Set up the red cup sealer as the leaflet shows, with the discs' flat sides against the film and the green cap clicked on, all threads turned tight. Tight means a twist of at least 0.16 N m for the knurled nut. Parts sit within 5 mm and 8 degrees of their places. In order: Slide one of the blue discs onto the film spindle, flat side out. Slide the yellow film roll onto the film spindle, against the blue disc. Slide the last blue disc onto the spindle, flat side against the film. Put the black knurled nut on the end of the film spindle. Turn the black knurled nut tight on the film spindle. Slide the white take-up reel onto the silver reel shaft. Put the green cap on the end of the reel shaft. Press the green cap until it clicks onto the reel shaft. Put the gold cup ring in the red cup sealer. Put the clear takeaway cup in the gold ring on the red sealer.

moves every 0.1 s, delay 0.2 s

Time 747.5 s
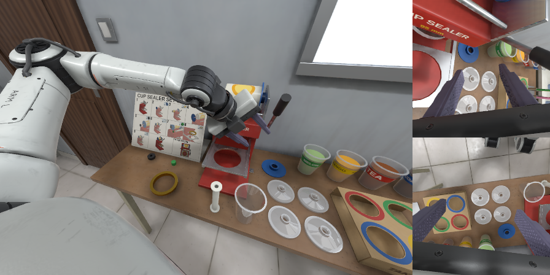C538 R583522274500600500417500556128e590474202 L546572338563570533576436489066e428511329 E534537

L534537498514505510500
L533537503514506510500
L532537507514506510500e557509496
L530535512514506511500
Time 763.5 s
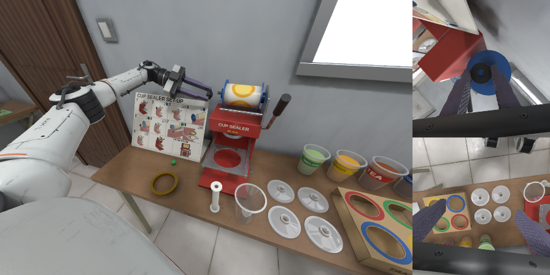C538 R583522274500600500417500556128e590474201 L505548394595526485528443577036e420535332 E534537

hold
hold
L500500500
L501501500
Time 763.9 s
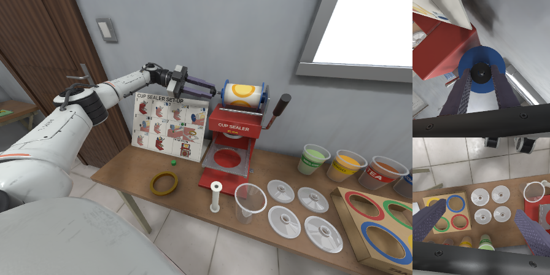C538 R583522274500600500417500556128e590474202 L507546394596523485526443578036e421536332 E534537

L504501499
L506501498500500499500
L507500497
L508500497
L508500498
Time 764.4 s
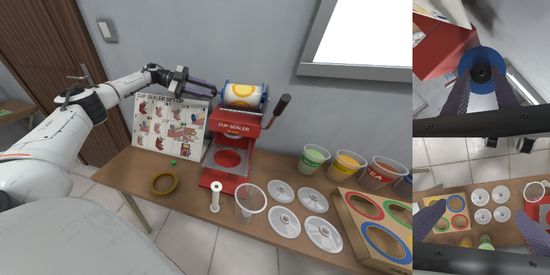C538 R583522274500600500417500556128e590474202 L509547393596522485525443578036e421536332 E534537

L507500498
L504500499
hold
hold
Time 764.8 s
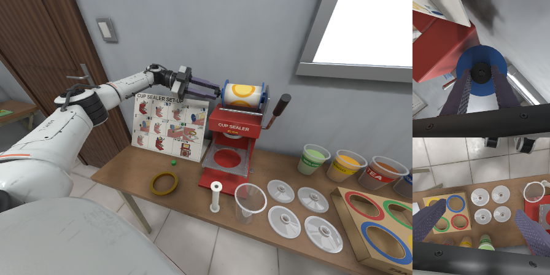C538 R583522274500600500417500556128e590474202 L512547392596522485525443578036e421536332 E534537

hold
L501500500523505496506
L501500500545510493500
L501500500552512492500e502502502
L500500500552513492500
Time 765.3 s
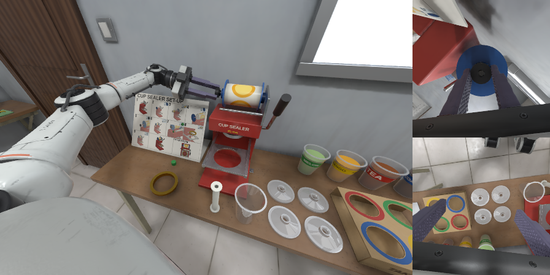C538 R583522274500600500417500556128e590474202 L512547392597521486526419553037e420538332 E534537

L501500500553512492500
L501500500553511493500
L501500500553511493500
L502500499552512493500
